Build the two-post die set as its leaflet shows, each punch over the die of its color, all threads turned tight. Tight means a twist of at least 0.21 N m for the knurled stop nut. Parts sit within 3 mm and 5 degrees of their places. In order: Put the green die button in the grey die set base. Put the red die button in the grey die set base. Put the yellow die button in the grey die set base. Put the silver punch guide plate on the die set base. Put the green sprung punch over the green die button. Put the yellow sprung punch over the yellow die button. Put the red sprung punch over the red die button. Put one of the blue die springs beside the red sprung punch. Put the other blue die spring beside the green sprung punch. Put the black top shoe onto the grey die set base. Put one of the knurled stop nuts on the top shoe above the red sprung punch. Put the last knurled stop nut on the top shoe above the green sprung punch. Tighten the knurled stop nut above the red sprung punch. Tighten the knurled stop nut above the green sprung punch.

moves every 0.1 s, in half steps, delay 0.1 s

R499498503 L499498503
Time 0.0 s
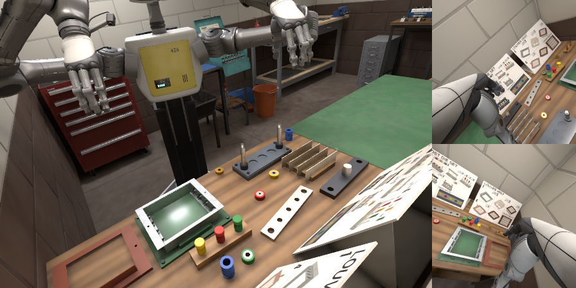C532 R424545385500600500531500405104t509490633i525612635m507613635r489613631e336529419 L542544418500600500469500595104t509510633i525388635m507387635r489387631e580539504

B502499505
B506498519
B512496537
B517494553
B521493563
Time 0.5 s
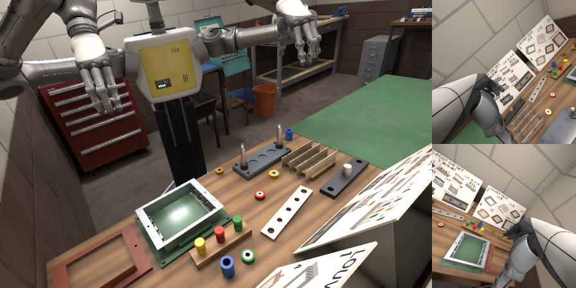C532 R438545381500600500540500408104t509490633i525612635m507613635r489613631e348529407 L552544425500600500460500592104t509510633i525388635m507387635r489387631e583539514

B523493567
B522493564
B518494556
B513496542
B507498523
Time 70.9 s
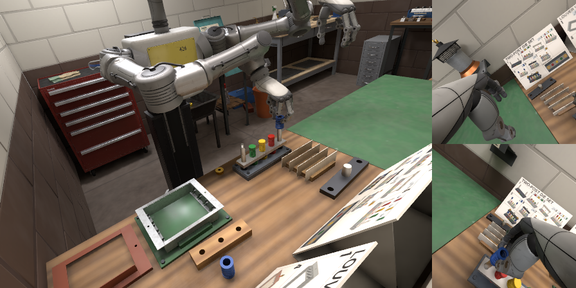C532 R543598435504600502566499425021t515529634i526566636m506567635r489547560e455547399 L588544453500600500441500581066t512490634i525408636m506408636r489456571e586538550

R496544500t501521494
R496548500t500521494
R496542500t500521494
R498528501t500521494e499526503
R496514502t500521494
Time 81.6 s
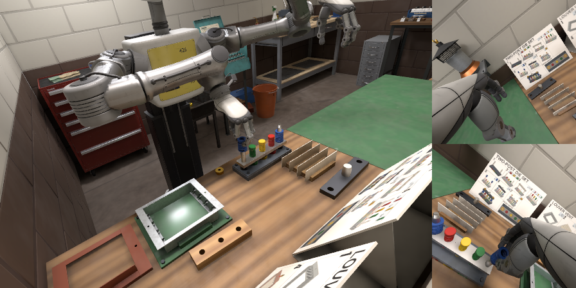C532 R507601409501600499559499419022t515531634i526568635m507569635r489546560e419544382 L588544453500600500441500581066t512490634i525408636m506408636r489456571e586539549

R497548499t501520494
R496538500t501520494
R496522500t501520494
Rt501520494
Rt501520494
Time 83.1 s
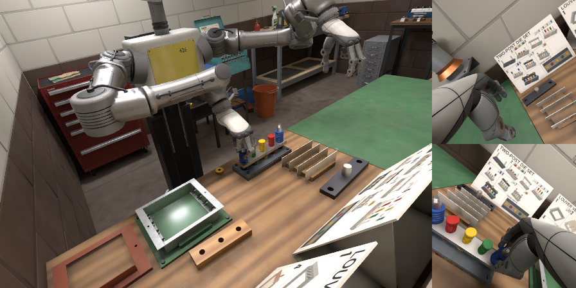C532 R507612409501600499559499419027t515528634i526570636m507571635r489546560e419550382 L587565434499600501440499580066t512490634i525408635m506408636r489456571e586550536

R487472493i500510500m500509500r500499506e485494496 L489586425499498498500
R475472477500498500500t499495500r500500507 L490586422499498498500
R462476454r500499506 L490586422
R453476429500496500500r500499505 L490586422497498499500
R452478412500494500500r500498503 L491586424
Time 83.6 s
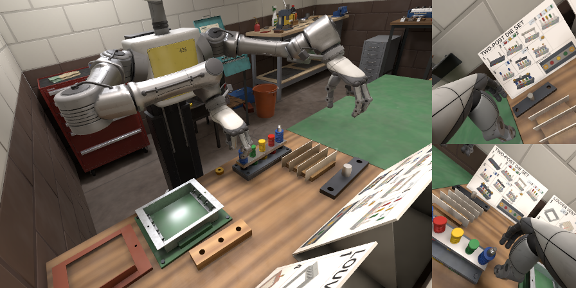C532 R502606402501600499559499420045t514520634i526581636m507581635r489545569e412547380 L586588414499600501439499579066t512490634i525408635m506408636r489456571e582563520

R453482403500494500500r500499502 L491586424499496498500
R459486400501494502500 L492586426
R464488397501494502500 L492586430e462534438
R468488400500494500500 L495574445
R469490406501494497500 L496554462
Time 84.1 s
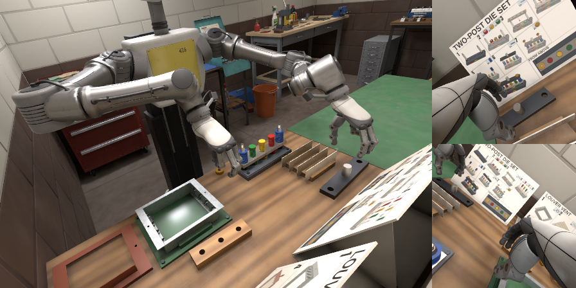C532 R492602377500600500564500423045t514520634i526581636m507581635r489543571e391543379 L584611395499600501437498578066t512490634i525408635m506408636r489456571e573573504

R474492421500496500500 L499530480
R481498445500498500500 L499510494497498499500
R490502471 L501500502
L502498504
R499498498
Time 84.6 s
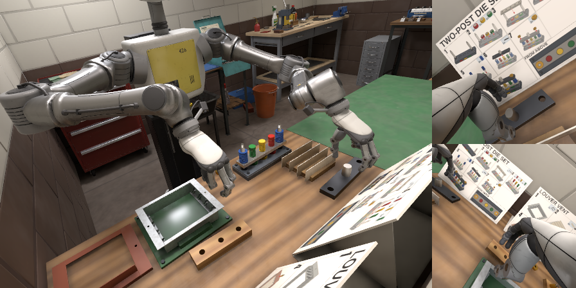C532 R487602361500600500566500425045t514520634i526581636m507581635r489543571e382543380 L584616390500600500437500578066t512490634i525408635m506408636r489456571e570577499

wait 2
R500498504
hold
R501498506 L502498504
R503498505
hold
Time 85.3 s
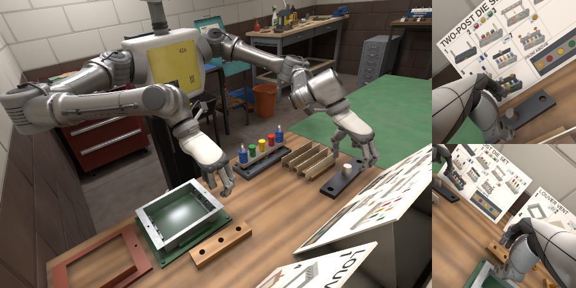C532 R487601361500600500566500425045t514520634i526581636m507581635r489543571e382543380 L584616390500600500437500578066t512490634i525408635m506408636r489456571e570577499

hold
hold
L500516504t501497500i500503500m500503500
L500536504t501495500i500505500m500505500
R499498503 L500554504m500505500
L499554503t501496500i500505500m500505500
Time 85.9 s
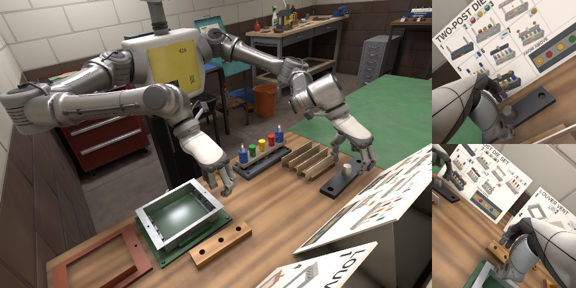C532 R487601361500600500566500425045t514520634i526581636m507581635r489543571e383543380 L584623391500600500437500577058t513486634i525412636m506412636r489456571e569580500

L499546503t501496500i500505500m500506500
L499532503t501496500i500505500m500506500
L499514503t501496500i500505500m500506500
L499504503t501496500i500505500m500506500
Lt501496500i500505500m500501500
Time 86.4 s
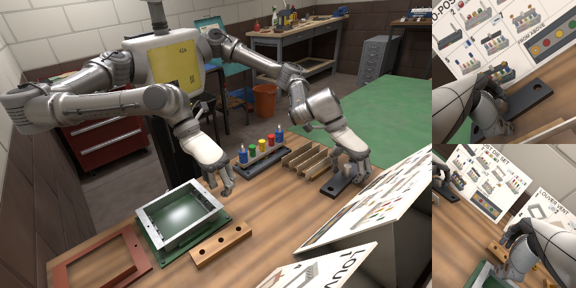C532 R487601361500600500566500425045t514520634i526581636m507581635r489543571e383543380 L584630391500600500437500578046t513481634i525419636m506419636r489456571e567584500

Lt501496500i500505500
Lt500494499i500503499m500505498
Lt501480496i499510498m500513496r500500497
Lt503468491i498517496m500519494
L499496503t503464488i498519495m500519493r500500497
L499488503t503464488i498519495m499520493r500500497
L497480504t503464488r500500497
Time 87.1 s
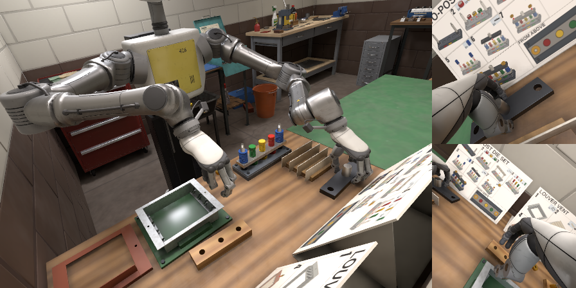C532 R487602361500600500566500425045t514520634i526581636m507581635r489543571e383543380 L584630391500600500437500577040t514478634i525422635m507422635r489456568e567584500

L496468502t503464488i498519495r500500497
L490454503t503464488r500499497
L475436504499502498500t503464488r500499497e507470492
L456420506t503464488r500499497e508468494
L444416513t503464488r500499497e507474496
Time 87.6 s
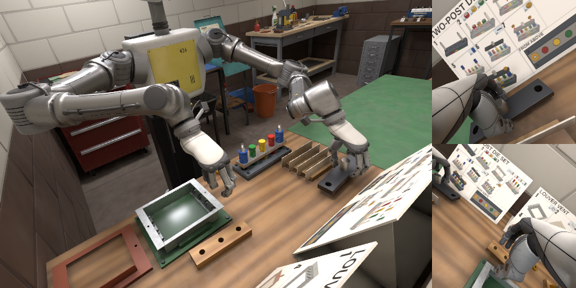C532 R487601361500600500566500425045t514520634i526581636m507581635r489543571e383543380 L581623391500600500437500578040t514478634i525422635m506422636r489455563e569581501

L436426521500502500500t503464488e505482497
L431438528t503464488r500499498e505488502
L429442533501502502500t503464488r500499499e504488500
L428448538501502502500t503464488e504492503
L429450542500502500500t503463488e504492503
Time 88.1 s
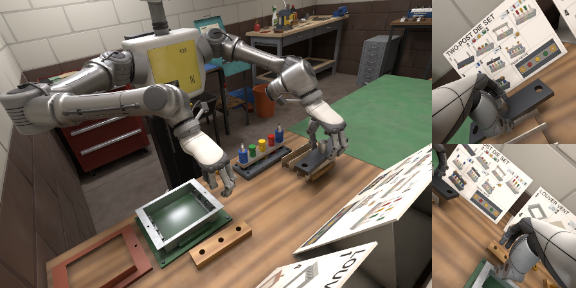C532 R487602361500600500566500425045t514520634i526581636m507581635r489543571e383543380 L565608397500600500438500579040t514478634i525422635m506422636r489454560e571578502

L427454546500502500500t503463488e504496503
L428458547501502502500t503463488e503496501
L428462549503502501500t503463488e502496499
L429464551503502501500t503463488e498500496
L428468552t503463488e497502495
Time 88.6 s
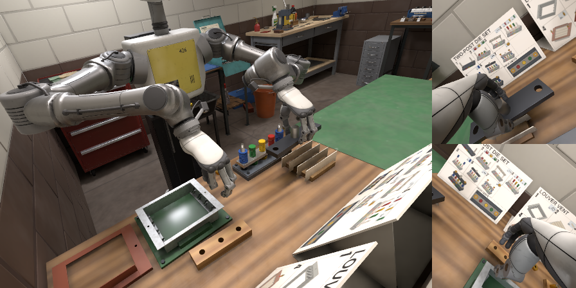C532 R487602361500600500566500425045t514520634i526581636m507581635r489543571e383543380 L547600408501600500440501580040t514478634i525422635m506422636r489454560e572577504

L426472553501502502500t503463488e496500491
L427476550t503463488e505480493
L429480547500502500500t503463487e511458490
L445490537t503463487e511452490
L461498524503502501500t503463488e510458493
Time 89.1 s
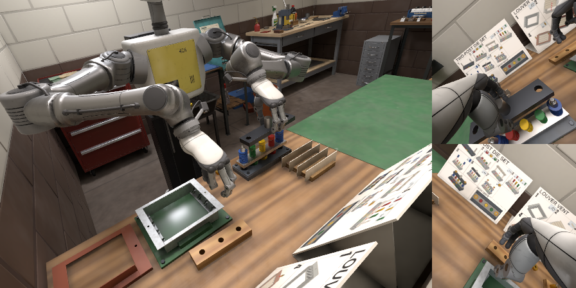C532 R487602361500600500566500425045t514520634i526581636m507581635r489543571e383543380 L528596420501600499441501581040t514478634i525422635m506422636r489454560e572574502

L481498512t503463487m500519493e508474498
Lt503463487e504488498
Lt503463487
Lt503463487
L497490504t503463488
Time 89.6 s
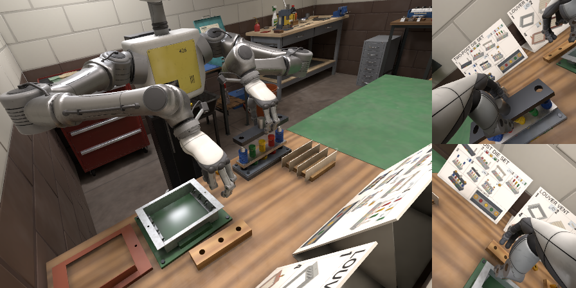C532 R487602361500600500566500425045t514520634i526581636m507581635r489543571e383543380 L525597422500600500442500581040t514478634i526422635m507422636r489454560e574569501

Lt503463488
L497490504498500501500t503463488
L500490504497498504500t503463487
L503492505497498504500t503463487
L503492505498498505500t503463487
L500498504497500504500t503463487
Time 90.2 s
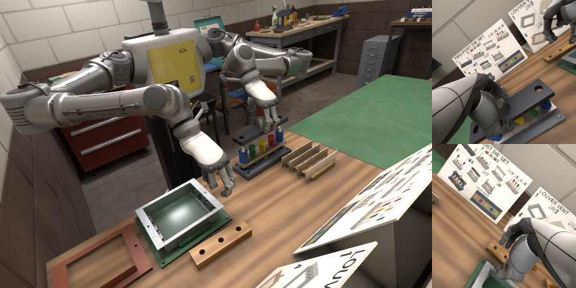C532 R487602361500600500566500425045t514520634i526581636m507581635r489543571e383543380 L525597422498600499441500581040t514478634i526422635m507422636r489454560e574570502

L499508503t503463487
L499518503t503463487
L499520503t503463487
L500520504t503463487e499512507
L499518503t503463487e499512507
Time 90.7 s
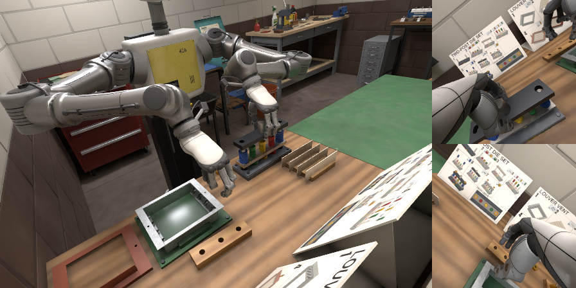C532 R487602361500600500566500425045t514520634i526581636m507581635r489543571e383543380 L525602422497600498441500581040t514478634i526422635m507422636r489454560e574574504

L499512503t503463487e500508504
L497502504t503463487e501504502
Lt503463487e503498501
Lt503463487
Lt503463487
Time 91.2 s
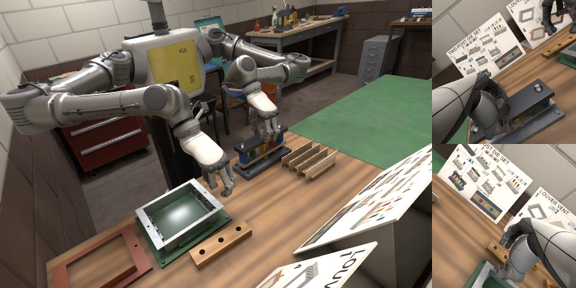C532 R487602361500600500566500425045t514520634i526581636m507581635r489543571e383543380 L525607422497600498441500581040t514478634i526422635m507422636r489454560e574576505

Lt503463487
R497498499 L499498503t502472492i499514497m499515495
R488506481500502500500 Lt500490498i500505499m500505499
R478516455500506500500 Lt500501500i500499500m500499500
R470526430500510500500 L499498503
R463530413499512498500 Li499499500
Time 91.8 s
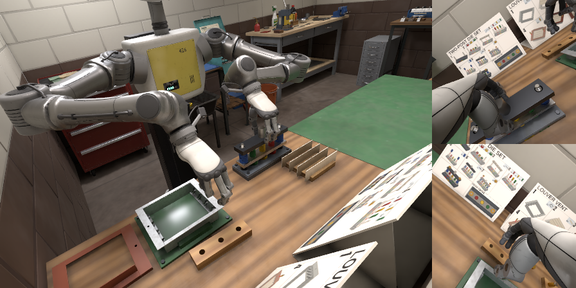C532 R484604355500600500564500423045t514520634i526581636m507581635r489543571e381544380 L525607422497600498441500581043t514480634i526421636m507420636r489454560e573576505

R459534409499514498500 L499498503t500500499m500499500
R458534407498516501500 L499494503t500502500i500497500m500497500
R458536407498518501500 L502482504t499506500i500493500m500493500r500501503
R461534408497518499500 L507472505t499508500i500491500m500492499r500501506
R459536409497516499500 L528464511500502500500t499506500r500501506
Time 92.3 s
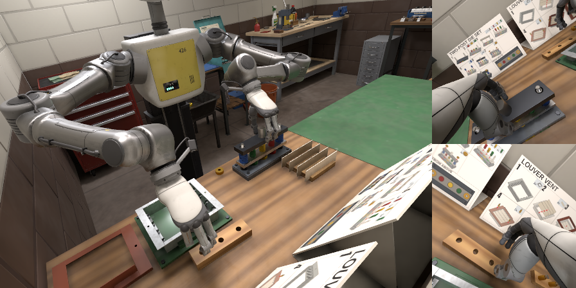C532 R473614328500600501552501414045t514520634i526581636m507581635r489543571e379550380 L526604422497600498441500581055t513485634i525414636m507414636r489455563e574574505

R459534409497516499500 L552460519t500502500i500497500r500501506
R461532412497514499500 L582464526502504499500r500501505e538460566
R467532420498512501500 L602474529501504497500i500501500r500502504e539462583
R474526439498508501500 L614486532501504497500r500501503e535468592
R484520463 L616496531500506500500
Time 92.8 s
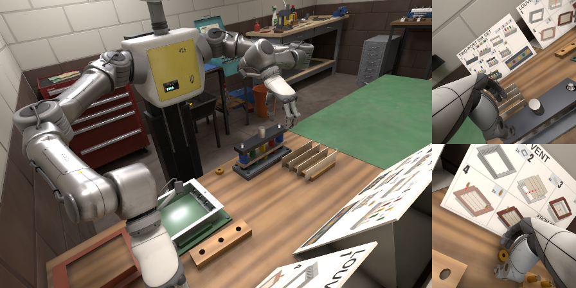C532 R464623307500600501542501409045t514520634i526581636m507581635r489543571e383555380 L543597427498600499443500582060t512487634i525411636m507411635r489456570e581567518

R491508482 L615502529500506500500
L615508529501504497500
L614512528501504497500
L614512526499506498500
L611512525499504498500
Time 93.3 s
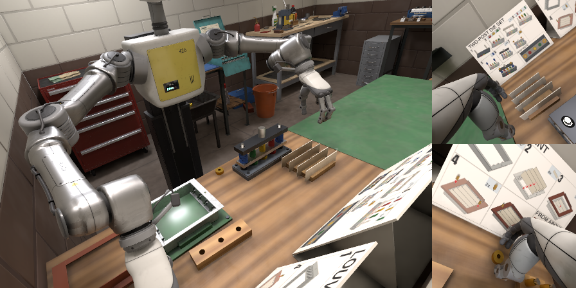C532 R463625303500600500542500409045t514520634i526581636m507581635r489543571e385558380 L573599434499600500447499585060t512487634i525412636m507411635r489457571e585562540

L604510524499504498500e502484539
R499498503 L579508519e501486524
L554506513
L524502508501500497500
hold
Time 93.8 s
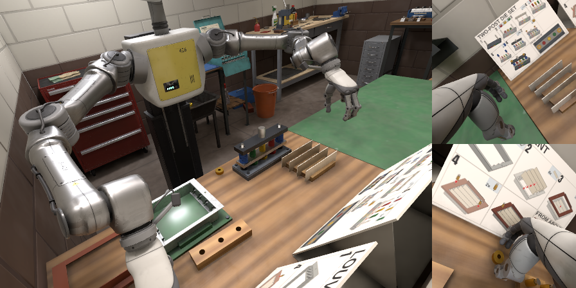C532 R463625303500600500542500409045t514520634i526581636m507581635r489543571e385557380 L594601439499600500450500586060t512487634i525412636m507411635r489457571e586558550

L498498501
hold
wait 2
L496498502
R498496501 L496498500
hold
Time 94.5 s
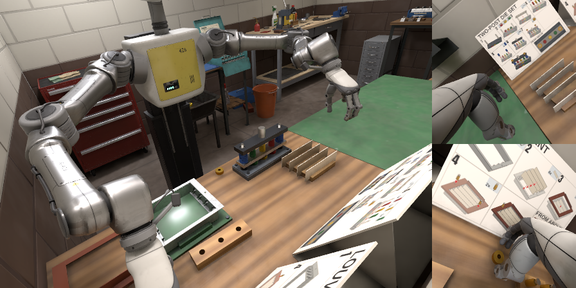C532 R463625303500600500542500409045t514520634i526581636m507581635r489543571e385557380 L595601439500600500450500586060t512487634i525412636m507411635r489457571e586558550

hold
hold
R498508501t501503500i500496500m500497500
R497520499t501505500i500494500m500495500
R498524501
R498520501t501504500i500494500m500495500
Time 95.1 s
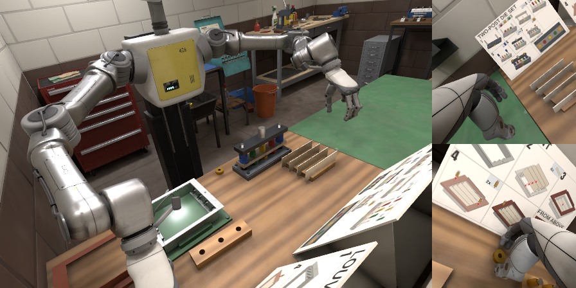C532 R463628303500600500542500409038t514523634i526577636m507578635r489543571e386559380 L594601439500600500450500586060t512487634i525412636m507411635r489457571e586558550

R499510503t501503500i500494500m500495500
Rt500503500i500494500m500495500
Rt501503500i500494500m500495500
Rt501503500i500494500m500495500
Rt501504500i499494500m500495500
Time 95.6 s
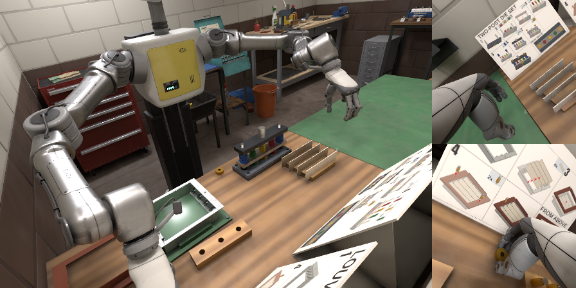C532 R463630303500600500542500409026t515527634i526569636m507570635r489543571e386560380 L594601439500600500450500587060t512487634i525412636m507411635r489457571e586558550

Rt500499500i499499499m500495500
Rm500495500
Rt501514497i499492498m499495498r500500499
R504490507t503527492i498486496m499491495r500500497
R512482514t503529492i498486496m499491495
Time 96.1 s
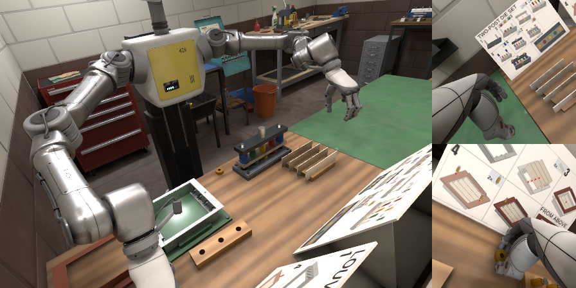C532 R463630303500600500542500409023t515527634i526566636m507566636r489543571e386560380 L594601439500600500450500586060t512487634i525412636m507411635r489457571e586558550

R532474533t503527492i498485495m500490495r500500497
R551470553500498500500t502526492r500500497
R567466572500494500500t502527491i497484494m500489495r500500497
R571464583500492500500t503531489i496482493m499487494r500500497
R572464589500492500500t504534487i495481492m499485493r500501497
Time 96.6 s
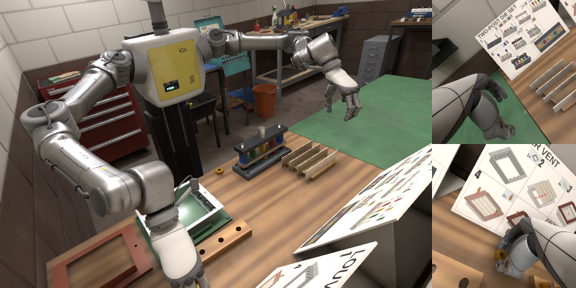C532 R474623315500600500544500410021t515529634i527565636m507566635r489543566e388556380 L594601439500600500450500586060t512487634i525412636m507411635r489457571e586558550

R570462590500492500500t504535486i496480492r500501497
R568464591502492499500t504535486r500501497
R568464591502492499500t504535486
R565464595501490502500t504534487r500501498
R564462593501490502500t504534487i494480492
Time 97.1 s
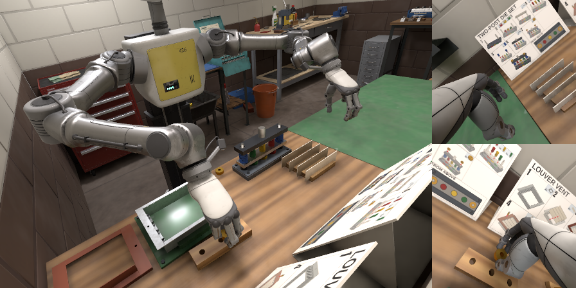C532 R492615338501600499550499413020t515530634i528565636m507566635r489544562e393550379 L594601439500600500450500587060t512487634i525412636m507411635r489457571e586558550

R564464596502490499500t504534487r500502499
R561466595502490499500t504535486
R560466597500490500500t504535486
R557466597500490500500t504535486
R556468599502490499500t504535486i496479491
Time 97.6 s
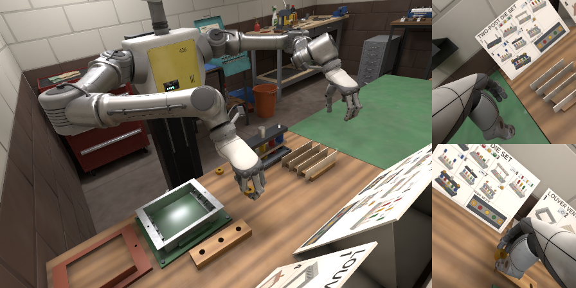C532 R509606362500600499558499418020t515530634i526566636m507566635r489546561e405546379 L595601439500600500450500586060t512487634i525412636m507411635r489457571e586558550

R556470599502490499500t504535486
R555472600501490502500t504534486
R554472603501490502500t504535486e571498516
R553474601500490500500t504535486e574500519
R552476604502490499500t504535486i494479491e574492523
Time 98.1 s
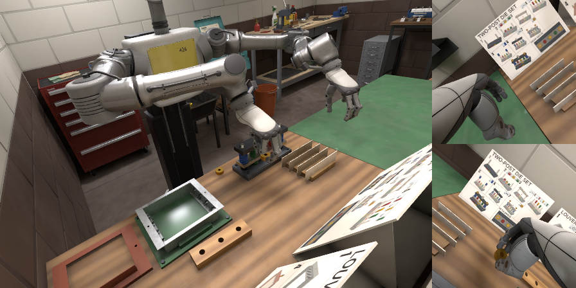C532 R523599388500600500564500424020t515530634i528565636m507566635r489546561e421542382 L595601439500600500450500586060t512487634i525412636m507411635r489457571e586558550

R548480606500490500500t504535486e579492528
R548482606500492500500t504535486
R545486607500492500500t505535486
R542494606502492499500t505535486
R537500605502492499500t505535486
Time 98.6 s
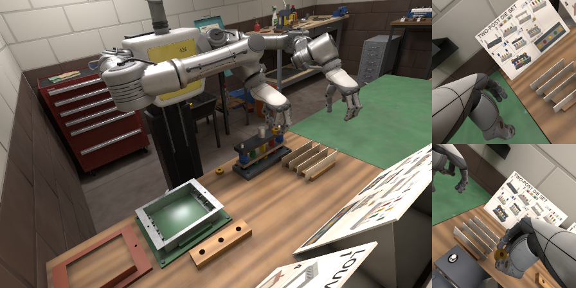C532 R537595418500600500571500429020t515529634i527565636m507566635r489546561e444540391 L595601439500600500450500586060t512487634i525412636m507411635r489457571e586558550

R531508598500492500500t505535486
R522512576t505535487
R511514548t505535487
R502508521502498499500t505535487i494478491
Rt505535486m499486494
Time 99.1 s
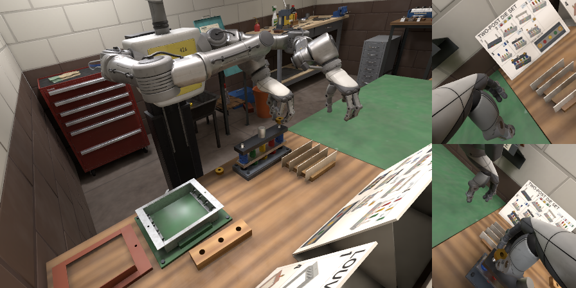C532 R543598435500600500573500432020t515529634i527565636m507566635r489546561e454540398 L595601439500600500450500586060t512487634i525412636m507411635r489457571e586558550

R496498500t505535486
Rt505535486
Rt505535486
Rt505535487
R496498500t505535487
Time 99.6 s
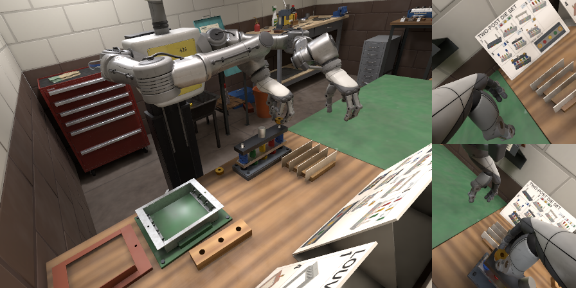C532 R543598435500600500574500433021t515529634i523566636m506566635r489546561e455541399 L595601439500600500450500586060t512487634i525412636m507411635r489457571e586558550

R495500498t504535487
Rt504535486
Rt504535486
Rt503528491i500481493m500490496r500500499
Rt502525492i500482493m500491496
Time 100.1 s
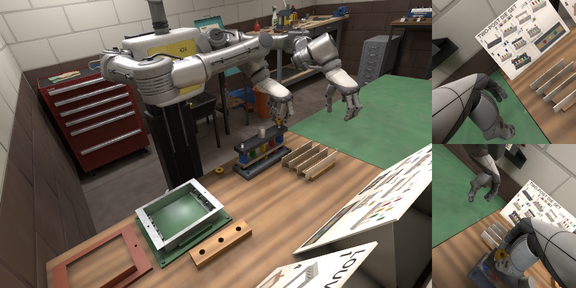C532 R543599435500600500574500433021t515529634i523566636m506566635r489547561e454541398 L595601439500600500450500586060t512487634i525412636m507411635r489457571e586558550

R497496499501500497500t502525492
R498498496505500493500t502525492m500491496
R498500496507500492500t502525492
R497506499t502525492
R498506501t502526492
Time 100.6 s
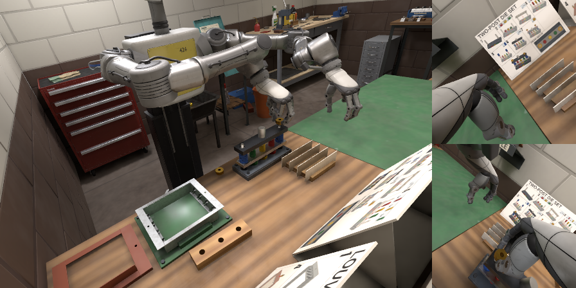C532 R543599434504600504574500432021t515529634i526565636m507566635r489546560e452542397 L595601439500600500450500586060t512487634i525412636m507411635r489457571e586558550

R496508502t502526492
R496506502t502526492
Rt502526492
R498498501t502526492m499492497
Rt503529490i496482493m499490496
Rt503530490
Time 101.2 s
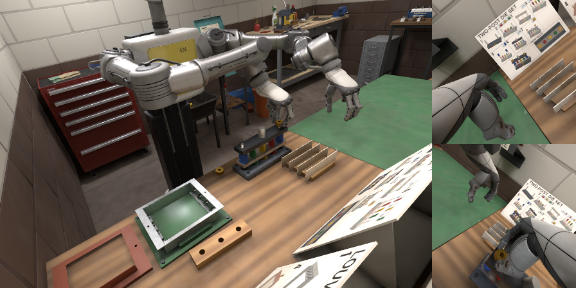C532 R543601434504600504574500433021t515528634i526565636m507566635r489546560e452544397 L595601439500600500450500587060t512487634i525412636m507411635r489457571e586558550

Rt501515496i498491497m500495498
R497500499t500499500i501500500m501500500
Ri501500500m501501500
Ri500501500m500501500
Rt500501500i500501500m500501500
R496498502t500500499i500501500m500502500
R496490502t499496500i500505500m500506500r500500501
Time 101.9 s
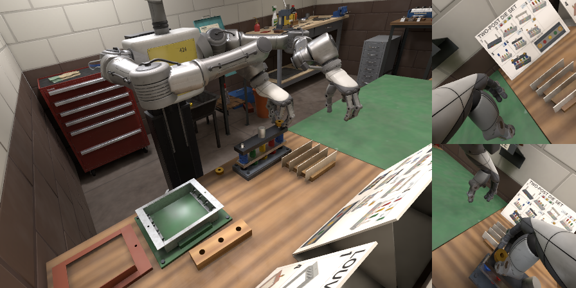C532 R543601434504600504574500433025t514526635i526567636m507567635r489546560e452544397 L595601439500600500450500586060t512487634i525412636m507411635r489457571e586558550

R496478500t499494499i500511499m500511499r500498505
R487470491t499492500i500513500m500512500r500497508e492494493
R472468480498498501500t499495500i500510500r500498508
R449470470498496501500t500499500r500499506
R423472462498494501500r500500504
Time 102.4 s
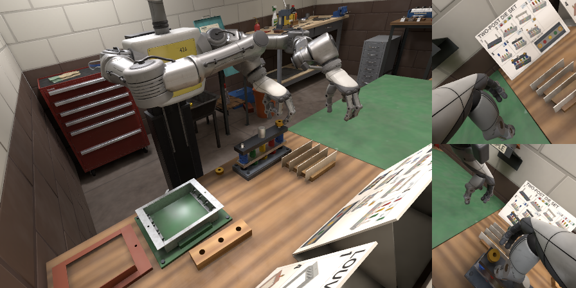C532 R538595431503600503575499433047t513518634i526581636m507581635r489544569e447540393 L595601439500600500450500587060t512487634i525412636m507411635r489457571e586558550

R404478461500494500500t500502500
R397484464498492501500
R393492469499492503500
R394498471499492503500
R393508473499492503500e395508474
